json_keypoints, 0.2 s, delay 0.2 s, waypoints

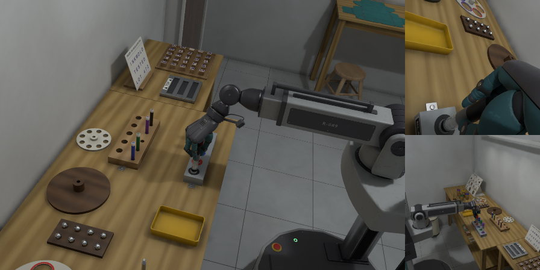R 639 -35 113, 0 0 -100, 81 59 0, 14, tips 15 34 121, 24 63 123, 5 63 123, -9 30 73, -17 31 65. Camera 711 992 1021, -6 -78 -62, -99 -3 13
{"arm": {"points": [638.9, -34.9, 233.0, 625.0, -45.2, 113.0, 652.2, -25.2, 112.9], "thumb": [15.3, 34.2, 121.2], "index": [23.7, 62.7, 122.6], "middle": [5.5, 63.3, 122.8], "ring": [-8.5, 30.0, 73.2], "little": [-17.1, 31.3, 64.6]}}

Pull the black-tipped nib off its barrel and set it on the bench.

{"arm": {"points": [638.9, -34.9, 243.0, 630.2, -41.4, 123.0, 647.0, -29.1, 123.0], "thumb": [17.2, 50.7, 114.2], "index": [22.5, 53.3, 120.6], "middle": [5.8, 54.0, 119.1], "ring": [-8.4, 28.2, 66.5], "little": [-16.3, 30.2, 59.1]}}
